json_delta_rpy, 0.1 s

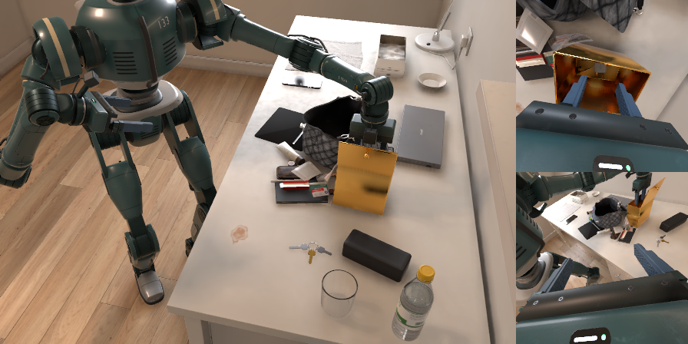R 360 -122 351, -6 89 -45, 100 7 0, 110. L 592 423 150, 4 3 -100, 77 64 5, 53. Camera 1302 -355 987, -64 39 -66, 52 86 0

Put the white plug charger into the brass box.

{"left": {"position": {"x": -4.3, "y": -0.9, "z": 21.3}, "rotation": {"roll": 0.2, "pitch": -1.9, "yaw": -0.1}, "grip": 0.61}}
